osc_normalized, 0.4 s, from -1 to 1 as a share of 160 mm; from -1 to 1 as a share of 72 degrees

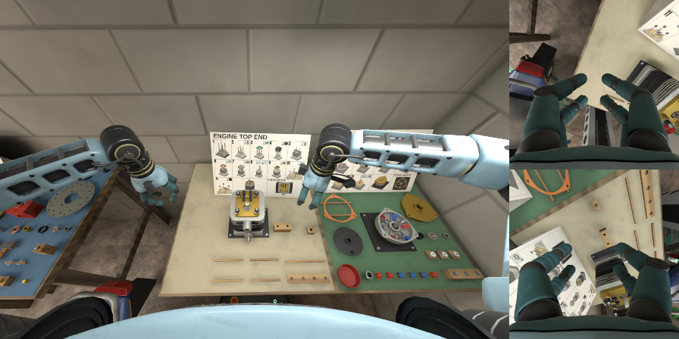R 404 -172 1051, 0 0 -100, -92 39 0, 59, tips 18 -38 131, 19 37 131, -19 38 131, -19 -38 131. L 398 286 1051, -1 0 -100, 43 -90 0, 19, tips 19 18 131, 19 -17 131, -19 -17 131, -19 17 131. Base. Head 0 52. Camera 129 1 1528, 62 0 -79, 0 -100 0

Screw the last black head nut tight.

done
